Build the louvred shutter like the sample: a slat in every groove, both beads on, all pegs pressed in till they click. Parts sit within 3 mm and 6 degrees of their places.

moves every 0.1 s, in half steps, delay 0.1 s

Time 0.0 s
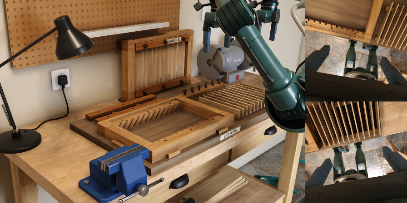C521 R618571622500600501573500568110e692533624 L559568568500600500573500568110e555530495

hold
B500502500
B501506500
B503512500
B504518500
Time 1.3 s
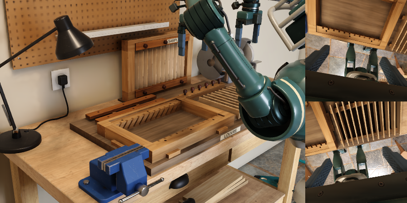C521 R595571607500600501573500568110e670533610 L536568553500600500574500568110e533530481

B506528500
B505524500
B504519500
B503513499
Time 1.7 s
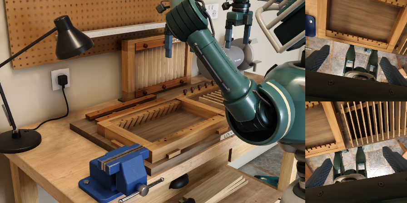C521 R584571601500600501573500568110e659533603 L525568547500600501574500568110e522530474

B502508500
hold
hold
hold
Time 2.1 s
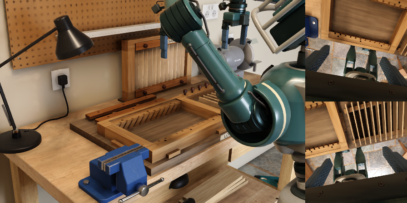C521 R581571600500600501573500568110e655533601 L522568545500600501574500568110e518530472

hold
hold
R501528496500500500460 L480500488500492500500e485512491
R501560492500500500460 L460500475500482500500e473522479
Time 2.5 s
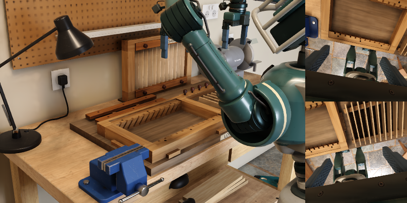C521 R582572600500600501573500568110e656533601 L522568545500600500573500568110e518530472

R500586488500500500460 L439500463500474500500
R501600484500500500460e502522521 L428500457500470500500
R501608482500500500460e499522520 L423500452500468500500
R501608484500500500460e493520519 L421500452500466500500
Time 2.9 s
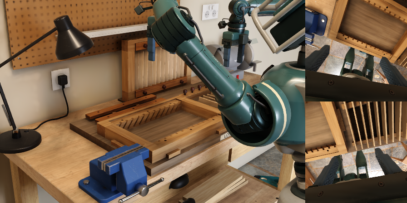C521 R582592597500600501573499568075e657536605 L508568537500600501558499582110e513535466

R501606484500500500460e486520520 L421500452500466500500e477528472
R503604484498500500460e480520519 L425500454498468502500e477530478
R500586488498498500464 L439500463498474502500
R501560492e485522518 L458500474500482500500
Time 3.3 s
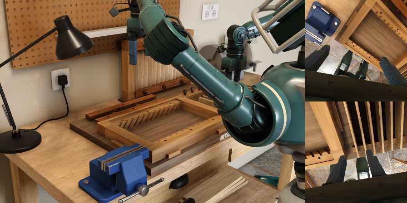C521 R582615594501600501573499568039e654541610 L491568527500600500535500594110e509540459

R501532494500500502500e494516513 L478500486
Re499506506 L494500497500498502500
hold
hold
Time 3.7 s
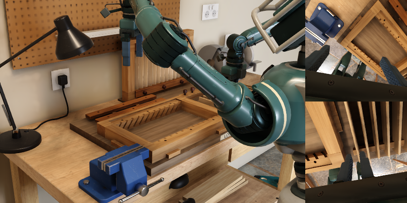C521 R582621593500600501573500568016e651544612 L487568524499600500530500595110e508542458

L500500500
hold
R502510502
R502530502
R500544502e486530520
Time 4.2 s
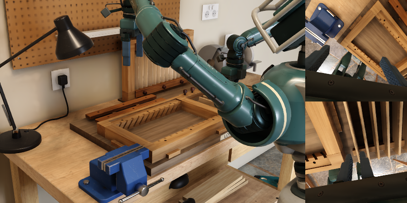C521 R582623593500600501573500568016e651544613 L487568524499600500530500595110e508542458

R498548502502500500500e484536522
R500544502
R500536500
R500522500500500500500
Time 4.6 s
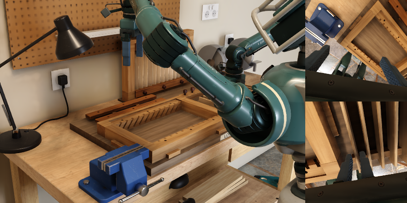C521 R582633594500600501573499568016e648550616 L487568524499600500530500595110e508542458

hold
R500502500
hold
hold
R500500500500500500483
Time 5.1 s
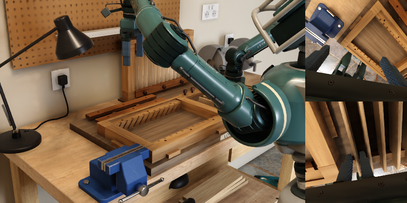C521 R582635594500600501573499568016e647552617 L487568524499600500530500595110e508542458

hold
hold
hold
hold
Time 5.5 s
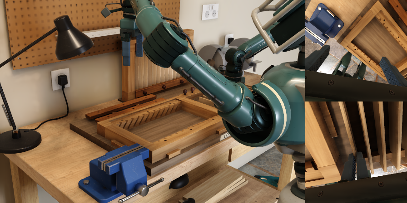C521 R582635594500600501573499568005e647552617 L487568524499600500530500595110e508542458

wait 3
R500472500
R496442497
R482430487497500504500e509474485
R464434471495500507500e491474484
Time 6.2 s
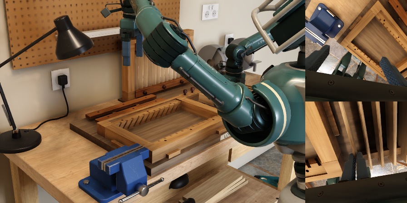C521 R581629593499600501573500568005e649550616 L487568524499600500530500595110e508542458

R437460452490500512500e464484488
R418490437487502518500e443496492
R408502431484502520500e434502493
R407504429484500522500e433506490
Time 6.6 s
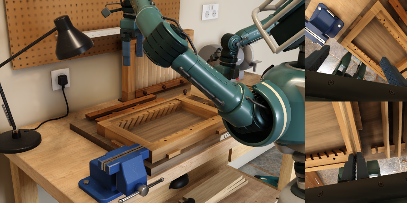C521 R569620583491599494573511568005e642546613 L487568524499600500530500595110e508542458

R407504427484500522500e433510488
R407502429484502522500e433512486
R407502429484502522500e434514484
R407502429484502522500e434516480
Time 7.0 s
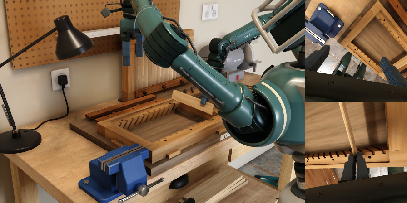C521 R548620568476595483570529565005e627548610 L487568524499600500530500595110e508542458

R407502429484500524500e435518476
R407502429484500524500e435520475
R407502429484502522500e434524470
R408502431484502522500e435526464
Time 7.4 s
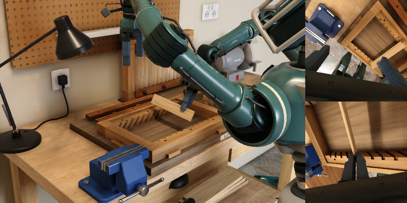C521 R528621552461588472564548560005e612552605 L487568524499600500530500595110e508542458

R414510434484500520500e439528463
R423518442489500516500e441532463
R440526457494502509500e451532467
R462532473497502506500e466526476
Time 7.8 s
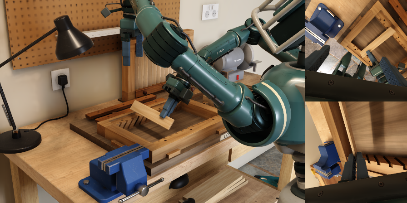C521 R509623537450578463557562554005e598558597 L487568524499600500530500595110e508542458

R482522489e482514487
R494508497e495504495
hold
hold
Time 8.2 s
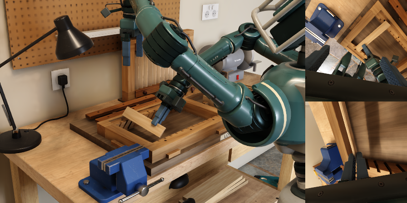C521 R504627533448577463556564553005e593562594 L487568524499600500530500595110e508542458

R499504494500498498500
R496510487
R494514487
R493512491
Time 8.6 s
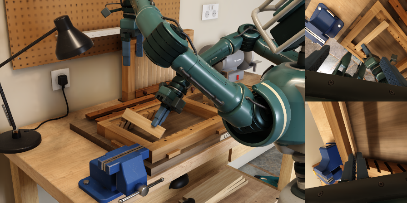C521 R504628532449577462556563553005e592563593 L487568524499600500530500595110e508542458

R497510493
R501506494
R503504494498498500500
R503502496496496497500
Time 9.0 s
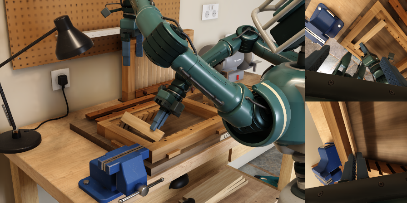C521 R503630530449577462556564553005e591563591 L487568524499600500530500595110e508542458

R499504496495494495500
R497508495495492493500
R490518490
R482530485
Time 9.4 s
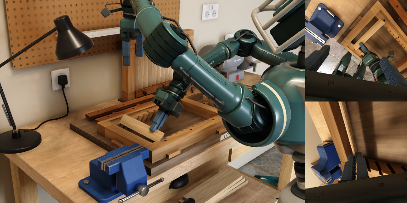C521 R503631530453577458556564553005e590569593 L487568524499600500530500595110e508542458

R481530482500500500500
R484524487
R491512494
hold
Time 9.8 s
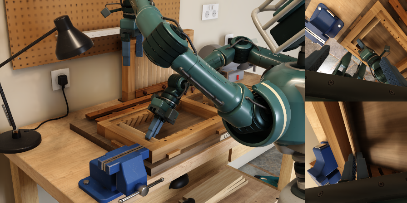C521 R499637526453577457556563553005e586574590 L487568524499600500530500595110e508542458

hold
hold
R500500500
R500500500500500500512
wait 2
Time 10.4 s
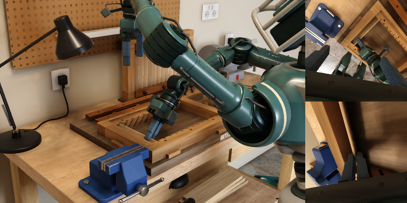C521 R499638526453577457556564553010e585574589 L487568524499600500530500595110e508542458

hold
R507488507
R519470518
R537460533502500498500
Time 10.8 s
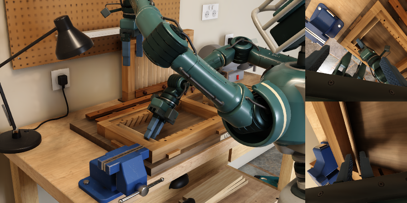C521 R500636527453577457556564553017e586574590 L487568524499600500530500595110e508542458

R555462546505500493500e544452538
R569474559508500489500e554450542
R580488565512500488500
R586496568515500484500
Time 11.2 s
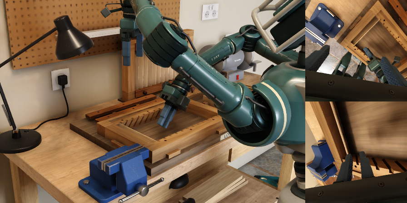C521 R513629538457581461559558556017e595564598 L487568524499600500530500595110e508542458

R586498568515498484500
R586498568513498484500
R585498570513500484500e564472529
R585498570515500482500
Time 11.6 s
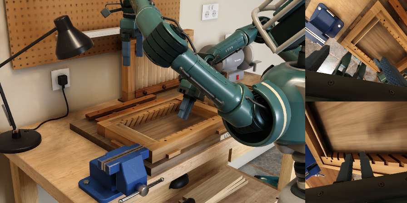C521 R531628553467589470565545561017e609557607 L487568524499600500530500595110e508542458

R586496568515500482500
R586496568515500484500
R585498570515500484500e568484518
R585498570515500482500e567484514
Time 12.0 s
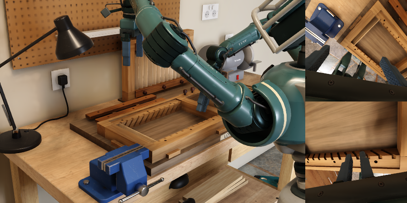C521 R550627568477595480569530565017e625552612 L487568524499600500530500595110e508542458

R585496570515500482500e569488512
R585496570515500484500e571492510
R585496570515500484500e572496508
R585496570515500482500e570500506
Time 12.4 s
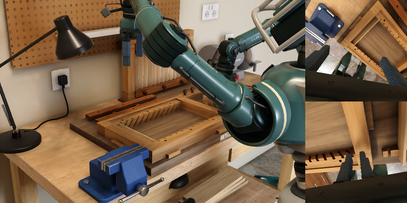C521 R569626584488599491572515567017e641549615 L487568524499600500530500595110e508542458

R585496572515500482500e569502502
R569512559511498486500
R542538536508498491500e526530517
R519550518e504536521
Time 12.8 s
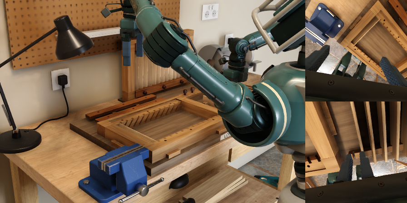C521 R585627597499600500573501569017e655551616 L487568524499600500530500595110e508542458

R507542507
R502526500
R500512500
hold
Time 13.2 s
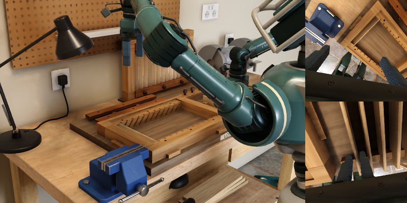C521 R587635598500600501573500569017e655556620 L487568524499600500530500595110e508541457

hold
hold
R500500500500500500483
hold
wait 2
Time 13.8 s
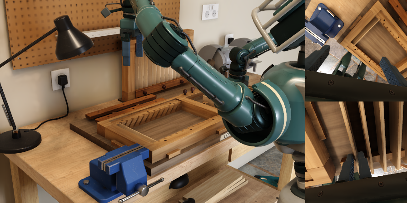C521 R587635598500600501573499569007e655556620 L487568524499600500530500595110e508542457

hold
hold
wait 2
R500472500
R496442497
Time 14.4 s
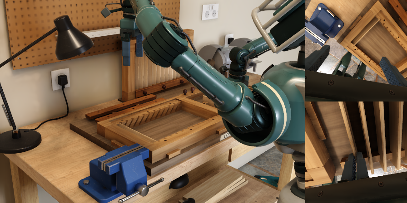C521 R587635598500600501573499569005e655556620 L487568524499600500530500595110e508542457

R482430485497500504500
R463434469495500507500
R437460452490500512500e459478489
R416490437485502518500e441486492
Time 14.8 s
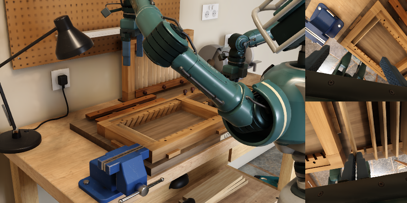C521 R581620593496600498573504569005e655552617 L487568524499600500530500595110e508541458

R409504429484502520500e432496494
R409504427484502522500e432502494
R407504427484502522500e430504492
R407504427484500522500e431508490
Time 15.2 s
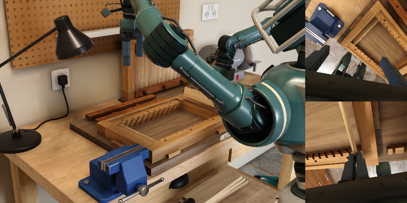C521 R561620578481597487571523566005e641550616 L487568524499600500530500595110e508542458

R407504427482500521500e431512488
R407502427482502521500e432514484
R407502429484502522500e430516480
R407502429484502524500e431518478
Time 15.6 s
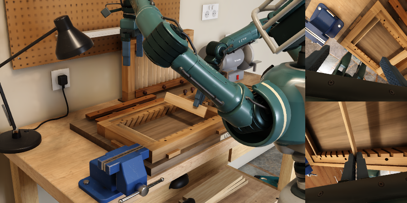C521 R541621562467591475567541562005e625552612 L487568524499600500530500595110e508542458

R409502429484502524500e431520474
R409504429484500522500e433522468
R412510434487500518500
R421518442489502516500
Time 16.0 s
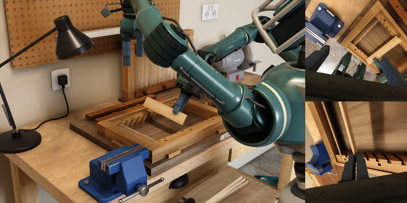C521 R521622546454581465559558556005e609557606 L487568524499600500530500595110e508542458

R443526455492502511500
R464532471
R482522489500500502500
hold
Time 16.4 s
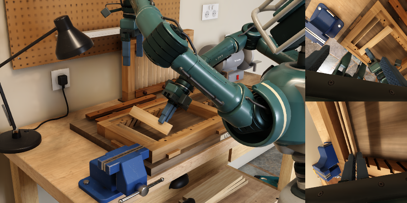C521 R510627537449577461556564552005e598562600 L487568524499600500530500595110e508542458

hold
hold
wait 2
R495508495
R492516490
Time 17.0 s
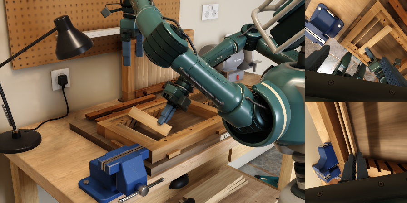C521 R509628537449577462556564553005e597563599 L487568524499600500530500595110e508542458

R494516489
R499508492
R503504494500498500500
R503502494498496498500
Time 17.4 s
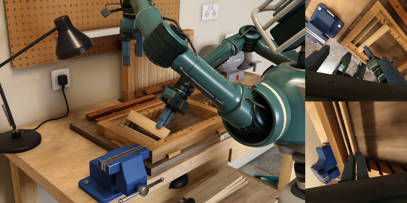C521 R508630535448577461556564552005e595564598 L487568524499600500530500595110e508542458

R501504496495494495500
R497506495495492495500
R490518490497494495500
R480530484498498498500
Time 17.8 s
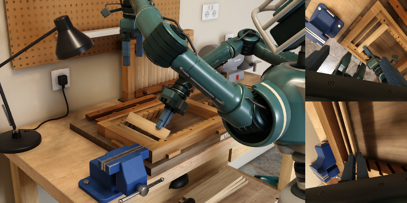C521 R508631535452577457555564553005e595569599 L487568524499600500530500595110e508542458

R480532484
R484524487
R491512494
hold
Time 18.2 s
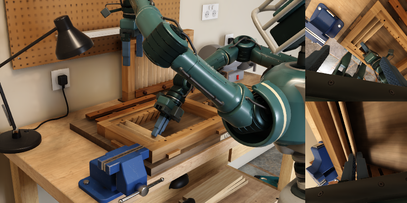C521 R504637531453577456556564553005e590574596 L487568524499600500530500595110e508542458

R500500500
hold
R500500500500500500512
hold
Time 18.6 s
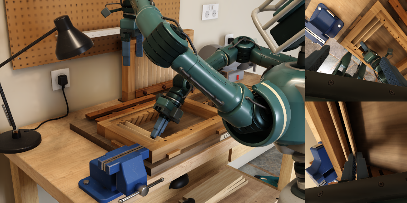C521 R504638531453577456556564553005e590574596 L487568524499600500530500595110e508542458

hold
hold
R502496502
R512480512
R526464525
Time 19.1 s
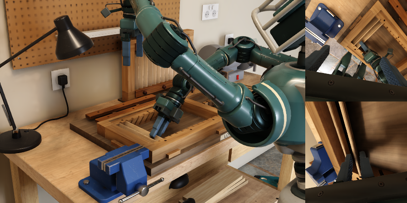C521 R504637531453577456556564553017e590574596 L487568524499600500530500595110e508542458

R546460540505500497500
R564466554508500491500e552454538
R576480562510500488500e560456539
R584492565513500486500e563464537
